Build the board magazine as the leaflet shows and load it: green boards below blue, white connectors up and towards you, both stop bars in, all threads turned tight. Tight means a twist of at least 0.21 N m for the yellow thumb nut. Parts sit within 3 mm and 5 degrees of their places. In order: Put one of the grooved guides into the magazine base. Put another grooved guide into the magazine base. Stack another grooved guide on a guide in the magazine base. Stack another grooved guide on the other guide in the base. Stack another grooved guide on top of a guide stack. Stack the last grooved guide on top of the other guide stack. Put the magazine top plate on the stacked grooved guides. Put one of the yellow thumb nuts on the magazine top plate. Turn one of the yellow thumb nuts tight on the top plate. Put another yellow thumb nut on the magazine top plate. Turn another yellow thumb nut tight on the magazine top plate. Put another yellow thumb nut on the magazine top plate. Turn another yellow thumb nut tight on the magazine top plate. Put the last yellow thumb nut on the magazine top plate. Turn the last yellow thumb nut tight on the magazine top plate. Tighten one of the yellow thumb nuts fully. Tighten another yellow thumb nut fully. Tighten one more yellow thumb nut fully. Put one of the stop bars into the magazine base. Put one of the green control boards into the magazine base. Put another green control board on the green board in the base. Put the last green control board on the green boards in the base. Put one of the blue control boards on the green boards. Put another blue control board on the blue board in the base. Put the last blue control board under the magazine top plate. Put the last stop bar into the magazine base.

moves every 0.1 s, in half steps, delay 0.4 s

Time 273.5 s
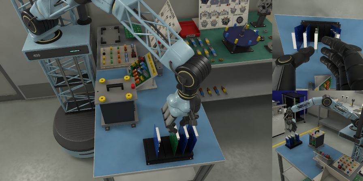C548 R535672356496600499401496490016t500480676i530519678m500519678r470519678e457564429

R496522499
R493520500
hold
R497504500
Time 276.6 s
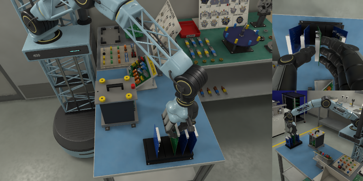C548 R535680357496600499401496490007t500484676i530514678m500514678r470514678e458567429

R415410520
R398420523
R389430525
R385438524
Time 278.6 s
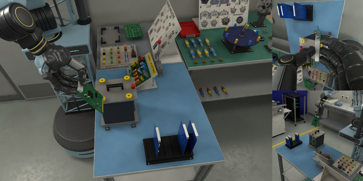C548 R437631377543590503410543490007t500484676i530514678m500514678r470514678e380505467

R430582529504500466500
R447578526504500471500
R460576526504498473500
R468574524506498475500
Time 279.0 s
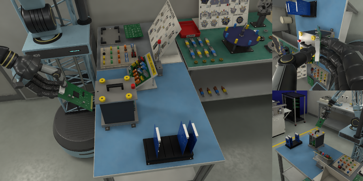C548 R415642383566575506425566492007t500484676i530514678m500514678r470514678e374506458

R477574523505500476500
R481572523503500478500
R487570522503500478500
R491572520503500478500
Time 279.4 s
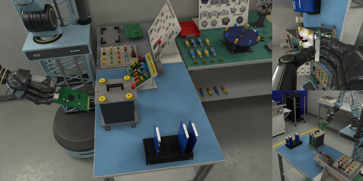C548 R404658389581559508442581493007t500484676i530514678m500514678r470514678e370516434

R493572520503500478500
R496572519503500478500e438604415
R501570520503500478500e414604432
R503570520502500480500e393608447
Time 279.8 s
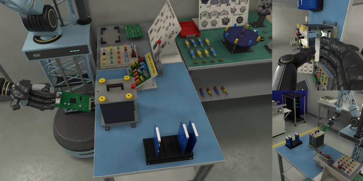C548 R400673393589544509456590495007t500484676i530514678m500514678r470514678e362532411

R506568519501500478500e388610458
R507566517502500480500e411614459
R508564516502500480500e443614460
R510552514502500484500
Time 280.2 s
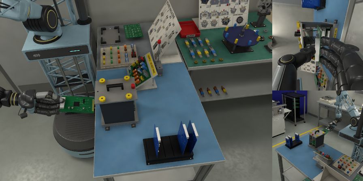C548 R399688397595529510471596497007t500484676i530514678m500514678r470514678e349553394

R506530509
Ri500487495r500486494
hold
hold
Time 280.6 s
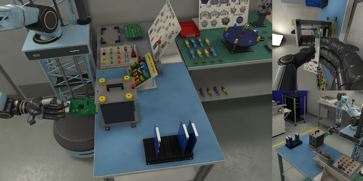C548 R401701401598514511486599499007t500484676i530514678m500514678r470514678e331576385

hold
R504500501501500496500
R510502500502500494500
R514504500501500491500
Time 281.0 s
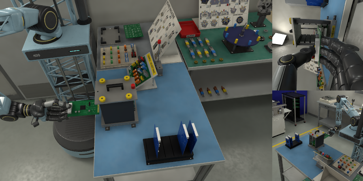C548 R402705402599510511490599499007t500484676i530514678m500514678r470514678e329583382

R516502502500500493500
R518502503501502496500
R519500501
R520500502
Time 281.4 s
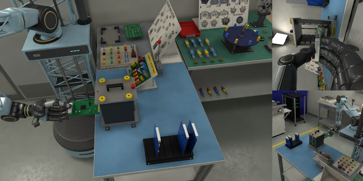C548 R403705402599508511492600499007t500484676i530514678m500514678r470514678e328584382

R519500501
R512500501
hold
hold
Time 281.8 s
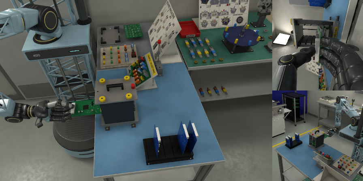C548 R406706402599505510495600500007t500484676i530514678m500514678r470514678e328588381

R520498502
R543498506
R560500508
R566500507e536510487
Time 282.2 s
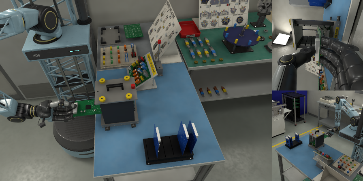C548 R409706403599505510495600500007t500484676i530514678m500514678r470514678e330588380

R567500508e539508486
R567500508e539508486
R567500508500500500500
R566498507
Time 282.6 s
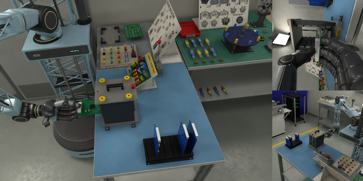C548 R416706403599505510495600500007t500484676i530514678m500514678r470514678e333589379

R559500507
R547498506
R527498504
R509500501
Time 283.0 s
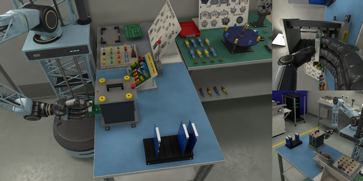C548 R430706405599505511495600500007t500484676i530514678m500514678r470514678e341591376

R500500500
hold
Rt500518492i500490496m500490496r500490496
Rt500506498i500497499m500496499r500496499
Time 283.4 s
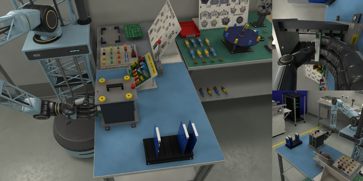C548 R440706406599505511495600500007t500484676i530514678m500514678r470514678e346592375

Rt500499500i500501500m500501500r500501500
hold
Ri500501500m500501500r500501500
Rt500500499
Rt500497500i500503500m500503500r500503500
Rt500494499i500507499m500506499r500506499
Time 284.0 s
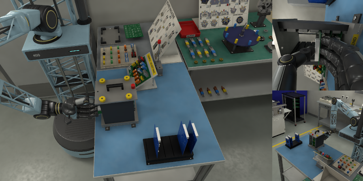C548 R440706406599505510495600500010t500482676i530515678m500515678r470515678e346592375

Ri500505499m500506499
Rt500497500i500503500m500503500r500503500
R496500499
R480500498
R462496495
R465480497499500502500
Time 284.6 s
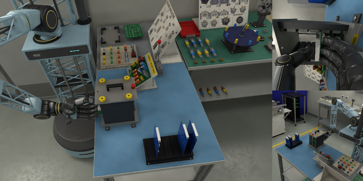C548 R440706406599505510495600500020t500477675i530521678m500521678r470521678e346592375

R484464501499498504500e505450518
R509468504e516458512
R524484505e520482502
R529496504e518502495
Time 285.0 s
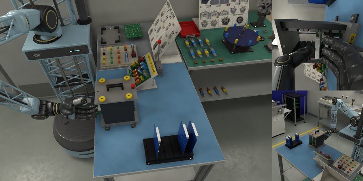C548 R436705406599505510495600500022t500476676i530522678m500522678r470522678e343591375

R530500502e518506495
R525500503e515504496
R516500502
R509498501
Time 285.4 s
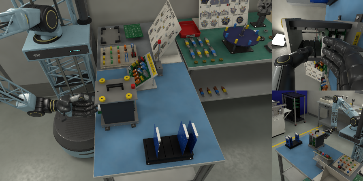C548 R436700406599507511493600500022t500476676i530522678m500522678r470522678e345584377

hold
hold
hold
R472500498t500503500i500497500m500497500r500497500
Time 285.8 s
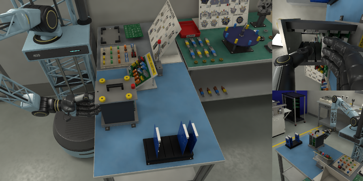C548 R441700406599507511493600500022t500476676i530522678m500522678r470522678e348584377

R449496493t500505498i500497499m500497499r500497499
R442478481499500509500t500501500i500499500m500499500r500499500e459448530
R456460472497500518500t500502500i500498500m500498500r500499500
R467448467497500522500t500499501i500499500m500500501
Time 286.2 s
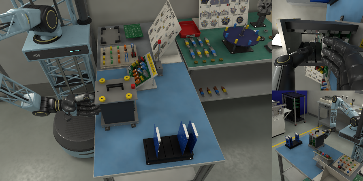C548 R442700406599507511493600500022t500476676i530522678m500521678r470522678e348584377

R481444465498500523500t500502500m500499500r500499500
R493444458498500523500t500500501
R503444458497500525500
R507444459497500525500
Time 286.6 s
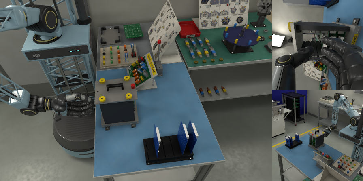C548 R431695402598515510485599499016t500479675i530519678m500519678r470519678e342574382

R518442454496500527500
R529442449495500528500
R540444447496500529500t500500499
R556446442497500535500
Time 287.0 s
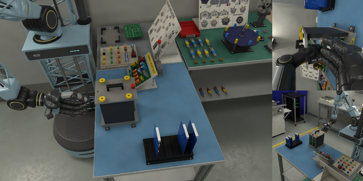C548 R430684394594532510469595497016t500479676i530519678m500519678r470519678e349550395

R575450435496500541500
R589458440494500540500
R589470450495500535500
R583480456496500534500
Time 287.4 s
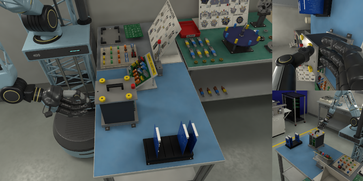C548 R436673383586550510450587495016t500479676i530519678m500519678r470519678e362531412

R582486460496500534500
R586490465494502533500e563500518
R586494468494502533500e554508506
R587498471494500533500e557514496
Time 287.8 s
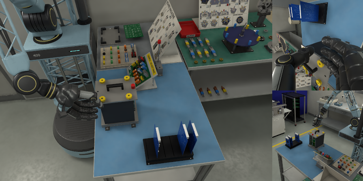C548 R452665372570571509429570493016t500479675i530519678m500519678r470519678e378521426

R590502470494500533500e569522492
R594506474494500533500e579530489
R596510475496500534500e588540486
R601512476496502537500e595550479
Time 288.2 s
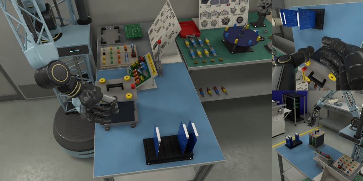C548 R469664365552585506415552491016t500479675i530519678m500519678r470519678e391521429

R605516476495502538500e597562473
R603520479493500537500e602572474
R596524482495500535500e614580485
R584522488495500531500e610578497
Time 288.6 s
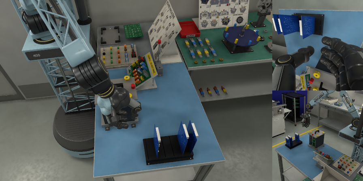C548 R488665359531595504406531490016t500479675i530519678m500519678r470519678e406527427

R571522494496500527500e595572501
R541516497497500518500
hold
hold
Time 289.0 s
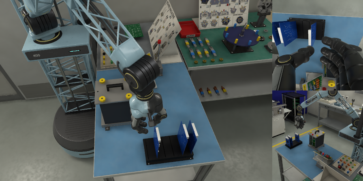C548 R508668354506600501401506490016t500479675i530519678m500519678r470519678e426541422

hold
R500528503
R502556504498500499500
R502570504
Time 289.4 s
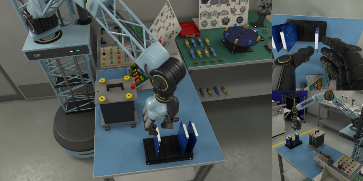C548 R516671354496600500401496489016t500479675i530519678m500519678r470519678e440551422

R500562503
R499548502
R498532499
R500522500
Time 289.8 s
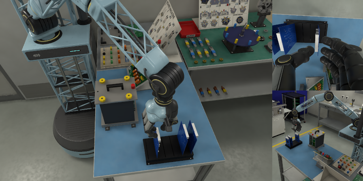C548 R516678354496600500401496489016t500479675i530519678m500519678r470519678e441553422

R499518502
R500512500
hold
hold
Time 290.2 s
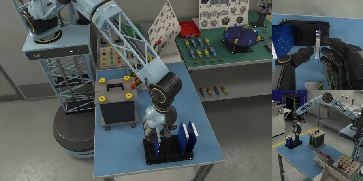C548 R516687354496600499401496489016t500479675i530519678m500519678r470519678e444557420

hold
Rt500501500i500499500m500498500r500499500
Rt500504500i500496500m500495500r500496500
hold
Rt500504500i500495500m500495500r500495500
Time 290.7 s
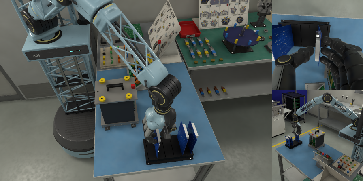C548 R516689354496600499401496489016t500479675i530519678m500519678r470519678e444559419

Rt500499500i500495500m500500499r500495500
Rt500504499i500498499m500497499r500498499
Rt500513494i500495497m500493497r500495497
Rt500522490i500491496m500489496r500491496
R500496500t500524488i500489495m500487495r500488495
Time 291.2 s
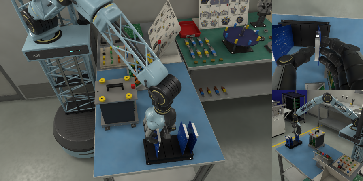C548 R516689354496600499401496489010t500481676i530515678m500515678r470515678e444559419

R500478500t500523489
R500456500i500488495
R500438500
R499430502501500498500
R500410500e474462513
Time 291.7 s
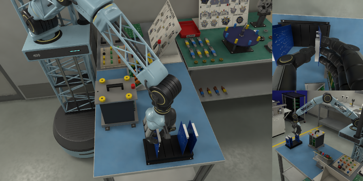C548 R516689354496600499401496489007t500483675i530514677m500514678r470514678e444559420

R496390499e468456517
R480380503e461446524
R459386513e453436533
R430402519e439426538
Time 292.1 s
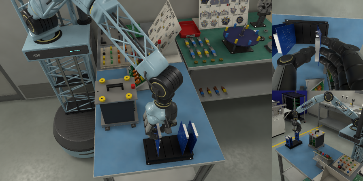C548 R516678355497600499401497489007t500484675i530514677m500514678r470514677e442553422

R407414525e427420541
R391430526
R384438528
R380450531501500498500
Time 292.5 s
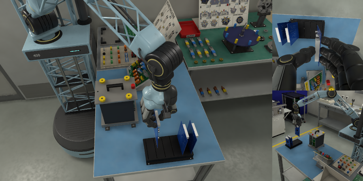C548 R512656356497600499401497490007t500484675i530514677m500514678r470514677e434542427

R378458531502500494500
R376468530504500481500
R380476531506500470500e404444570
R379482532505500465500e419452580
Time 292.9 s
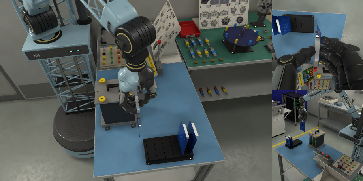C548 R492640361498600499401498490007t500484675i530514677m500514678r470514677e417526437

R378488534505500462500e432460579
R376496533506500460500e432468565
R376506533506500460500e434478544
R378516534506500460500e440486529
